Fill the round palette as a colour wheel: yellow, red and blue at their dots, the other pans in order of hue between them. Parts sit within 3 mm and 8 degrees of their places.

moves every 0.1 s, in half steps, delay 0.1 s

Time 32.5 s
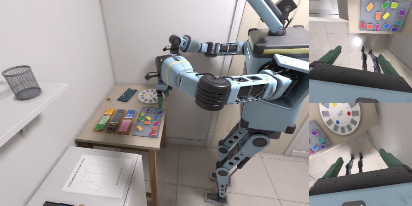C535 R537633562500600500536500593110e609602574 L511626437500600500534500594110e547570369

hold
B501500503
B502501510
B504502520
B505504531
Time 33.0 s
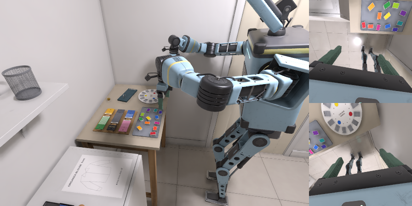C535 R534633560500600500534500594110e607602573 L511626434500600500532500595110e548570367

B507505541
B509506549
B511507557
B512507564
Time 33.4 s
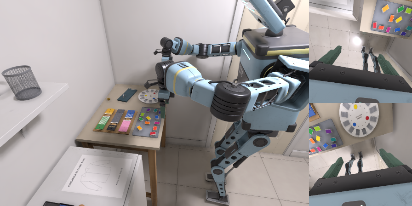C535 R518633543500600500521500598110e591602567 L512626415500600500520500598110e556570355

B512508570
B513509574
B514510577
B514510579
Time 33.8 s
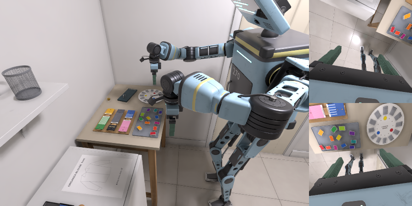C535 R497633512500600500500500600110e563602552 L518626386500600500498500600110e573570337

B514510580
B514509578
B514509576
B513509572
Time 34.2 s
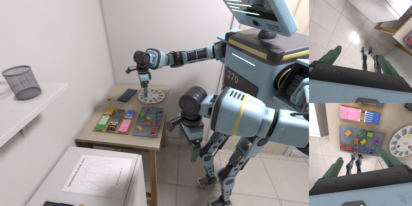C535 R481634472500600500476500597110e537602527 L532626355500600500474500597110e598570321

B512508568
B511507562
B510506554
B508505546
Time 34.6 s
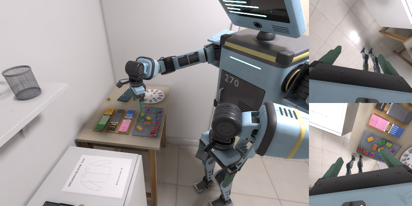C535 R476634437500600500457500590110e519602501 L549626332500600500456499590110e621570312

B507504538
B505503528
B503502517
B501501507
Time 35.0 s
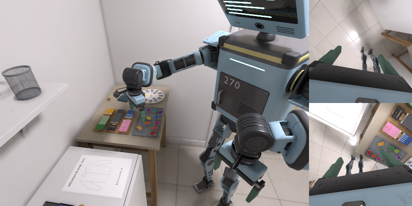C535 R476634419500600500448500585110e511602485 L560626322500600500446499584110e635570310

hold
hold
hold
hold
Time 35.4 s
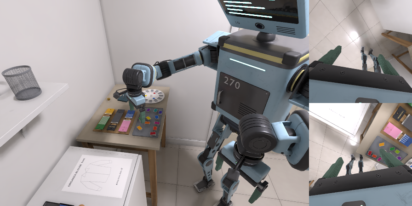C535 R476633418500600500447500585110e511602483 L561626322500600500446500584110e637570310

R499512514500500500460e497500520
R495526532500498500460e493500542
R493544549500498500460e493500558
R493556554500500500460e498510563
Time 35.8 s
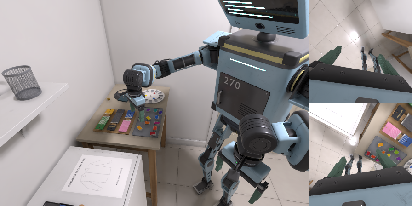C535 R476637422500600500447500585083e510602487 L561626322500600500446500584110e637570310

R492564557500500500500e504520562
R495572557
R494572556
R492574557500498500500
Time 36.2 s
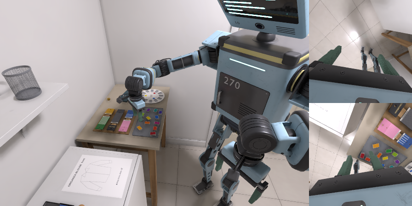C535 R474652435500600500447500585050e511606500 L561626322500600500446500584110e637571310

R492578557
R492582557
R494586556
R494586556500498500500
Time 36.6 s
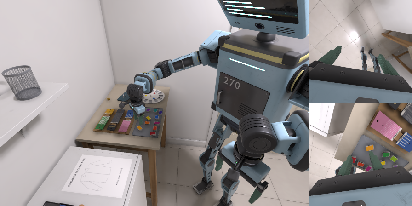C535 R473670447500600500446500584050e514612511 L561626322500600500446500584110e637570310

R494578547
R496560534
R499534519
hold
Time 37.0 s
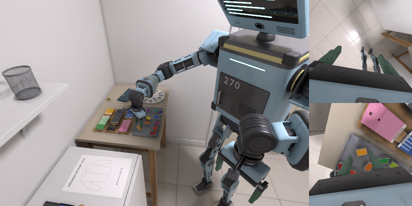C535 R472685457500600500445500583050e518617516 L561626322500600500446500584110e637570310

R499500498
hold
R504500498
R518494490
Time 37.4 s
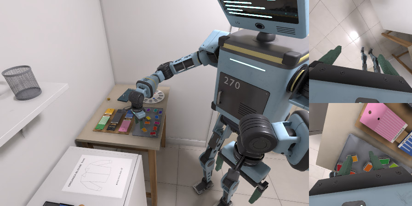C535 R472685457500600500445500583050e518618517 L561626322500600500446500584110e637570310

R533492482500502500500
R538498477499504498500
R535506481499504498500
R521506489
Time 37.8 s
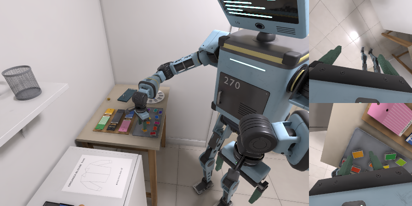C535 R479685453500600500447500584050e519618517 L561626322500600500446500584110e637570310

hold
hold
R500516500
R500530500
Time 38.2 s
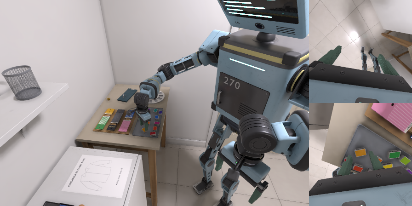C535 R480685452500600500447500585050e519619517 L561626322500600500446500584110e637570310

R500532500
R499526498501500502483
R500516500
R502508499500500500500
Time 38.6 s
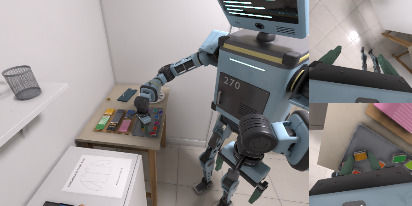C535 R480692452500600500447500585036e520622516 L561626322500600500446500584110e637570310

hold
hold
R500478500
R500454504
R496454530500496500500
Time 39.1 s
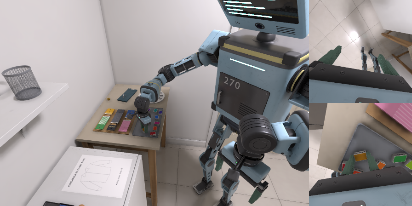C535 R480691452500600500447500585035e520621516 L561626322500600500446500584110e637571310

R496474559500492500500
R494484585500490500500
R493486600499490498500
R494488606499490498500
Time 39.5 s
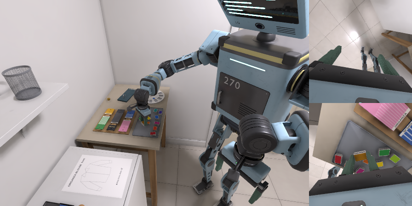C535 R479683463500600500443500582035e521616527 L561626322500600500446500584110e637570310

R493490604500490500500
R493492604500490500500
R492494607500490500500
R492496607502490499500
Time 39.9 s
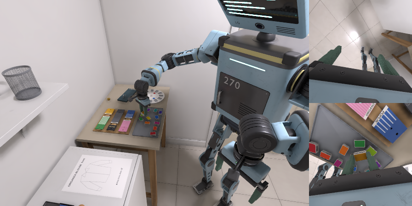C535 R478681486500600500437500577035e527608543 L561626322500600500446500584110e637570310

R492494607502490499500
R493496604500490500500
R493498604500490500500
R493500604500490500500
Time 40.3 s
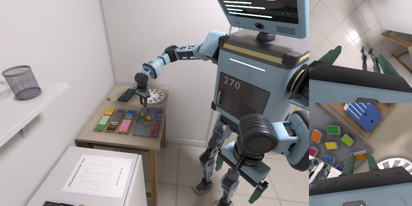C535 R477680509500600500431500572035e533599555 L561626322500600500446500584110e637570310

R492500607500490500500
R492502607500490500500
R492502607500490500500
R494504606500490500500
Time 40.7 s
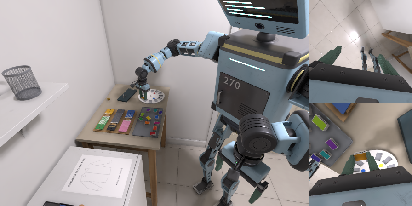C535 R475680532500600500426500567035e538590561 L561626322500600500446500584110e637570310

R494504606500490500500
R493506604500490500500
R492508602500490500500
R494512585502490499500
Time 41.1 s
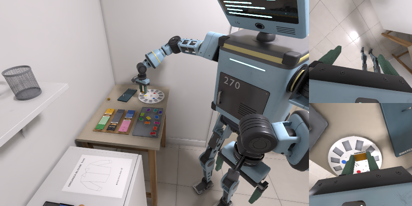C535 R474680555500600500421500561035e540587563 L561626322500600500446500584110e637570310

R495514562502490499500
R498520533
R501524511
R500516500
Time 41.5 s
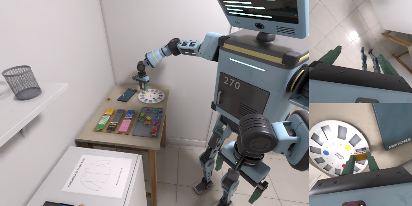C535 R473684570500600500417500556035e539591562 L561626322500600500446500584110e637570310

hold
hold
hold
R500510500
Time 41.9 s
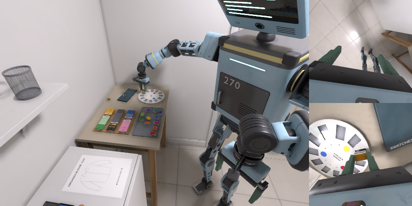C535 R473686570500600500417500556035e539592561 L561626322500600500446500584110e637570310

R497522499
R497524499
R498518501498500501511
R500510500
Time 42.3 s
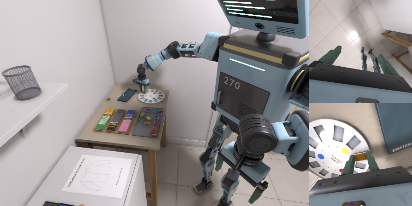C535 R472690570500600500417500556035e538595560 L561626322500600500446500584110e637570310

R500506500
R500502500
hold
hold
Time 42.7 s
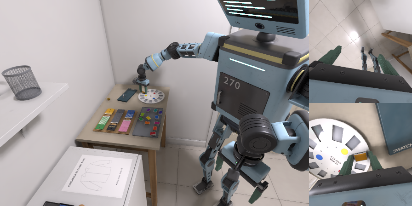C535 R472691570500600500417500556046e538597560 L561626322500600500446500584110e637570310

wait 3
R500480500
R500464496500500500495
R499464473500506500500
R502476444500512500500
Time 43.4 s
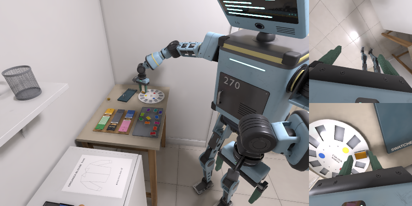C535 R472687569500600500417500556041e538593561 L561626322500600500446500584110e637570310

R500482420500514500500
R501486406500516500500
R500490400500516500500
R502492399500516500500
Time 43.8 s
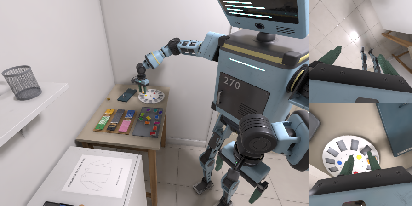C535 R472683554500600500423500564041e539590562 L561626322500600500446500584110e637570310

R502494399500516500500
R500494400500514500500e483518482
R500498400500514500500
R501498397500516500500
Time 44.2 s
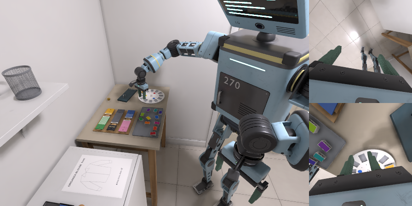C535 R473681532500600500431500572041e536593559 L561626322500600500446500584110e637570310

R503502401499516498500
R500502400500516500500
R502506399500514500500
R502508399500514500500
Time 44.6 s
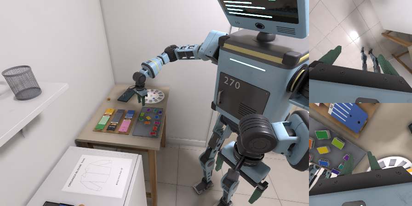C535 R472681510500600500440500580041e531600552 L561626322500600500446500584110e637570310

R502510399500516500500
R501512402500516500500
R502514419500514500500
R500514441500514500500e483518461
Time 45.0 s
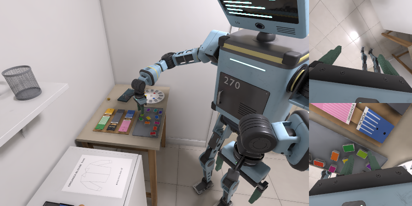C535 R473683488500600500450500587041e525610540 L561626322500600500446500584110e637570310

R502510470
hold
R500498500498500501500
hold
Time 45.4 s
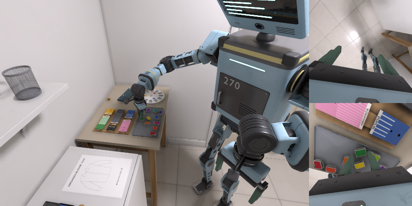C535 R473685479500600501455500590041e523612535 L561626322500600500446500584110e637571309

R500502500
R500514500
R500528500
R500532500
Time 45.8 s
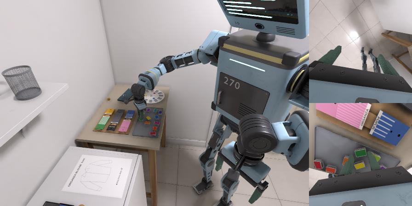C535 R473686479500600500455500590041e523613535 L561626322500600500446500584110e637571309

R500526500500500500492
R500516500
hold
hold
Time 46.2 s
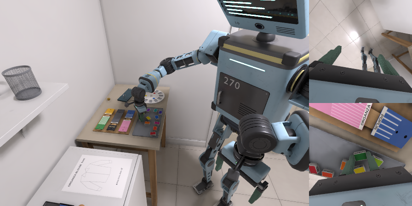C535 R473692480500600500456500590035e523615533 L561626322500600500446500584110e637571309

hold
hold
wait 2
R500480500
R500456504500504500500
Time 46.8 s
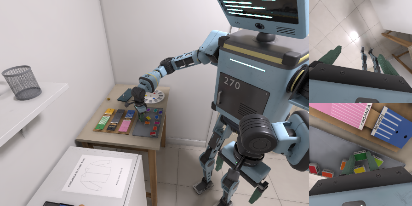C535 R473691480500600500455500590035e523615533 L561626322500600500446500584110e637571309

R500454521500516500500
R503470544500528500500
R507482562500532500500
R506484574500534500500
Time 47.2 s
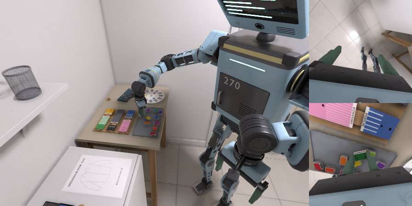C535 R473683486500600500469500595035e525611539 L561626322500600500446500584110e637571309

R506488579500534500500
R506490579500534500500
R505492577500534500500
R505494577499534498500
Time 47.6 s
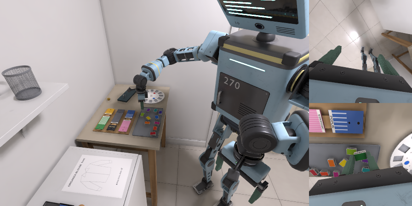C535 R475681503499600500494500600035e530603550 L561626322500600500446500584110e637571309

R505498577499534498500
R506500579500536500500
R508502578502534499500
R507504576502534499500
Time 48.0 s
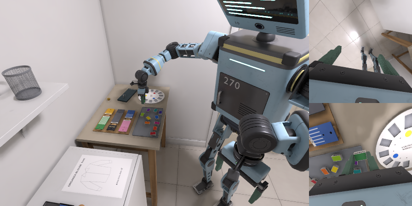C535 R476680520500600500521500598035e535595558 L561626322500600500446500584110e637571309

R506508579500534500500
R506510574500534500500
R505514563500534500500
R504518545500532500500
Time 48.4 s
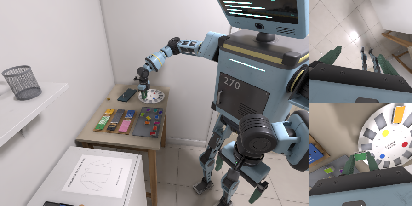C535 R478682536500600500545500589035e539589562 L561626322500600500446500584110e637571309

R503522526500520500500
R500522509
R502516499
hold
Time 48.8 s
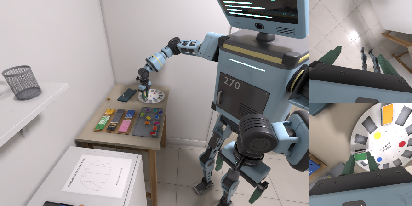C535 R478686541500600500556500583035e539589562 L561626322500600500446500584110e637571309

hold
hold
R500508500
R500514500
R500518500
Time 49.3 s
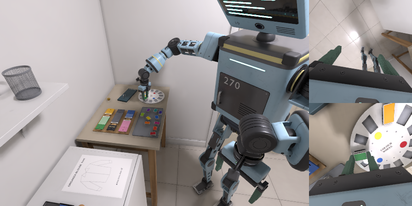C535 R478688541500600500555500583035e539590562 L561626322500600500446500584110e637571309

R500516500500500500511
R500512500
hold
hold
